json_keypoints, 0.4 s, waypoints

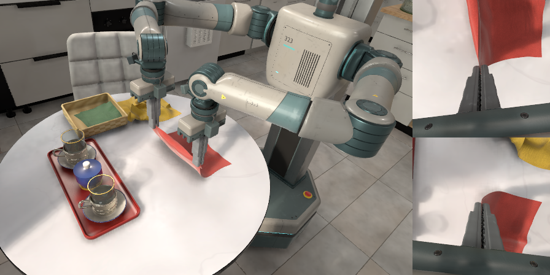R 631 -178 830, -1 0 -100, -100 0 1, 2. L 631 37 830, -1 0 -100, -100 0 1, 2. Camera 1058 428 1409, -58 -50 -64, -72 69 11
{"right": {"points": [631.9, -178.1, 949.9, 642.4, -177.9, 829.9, 620.1, -177.9, 830.0]}, "left": {"points": [631.8, 36.4, 950.0, 619.9, 36.8, 830.1, 642.2, 36.8, 829.9]}}

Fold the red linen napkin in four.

{"right": {"points": [671.7, -178.2, 919.1, 684.6, -178.2, 799.1, 659.0, -178.3, 799.1]}, "left": {"points": [671.6, 36.4, 919.6, 658.8, 36.6, 799.6, 684.2, 36.7, 799.6]}}
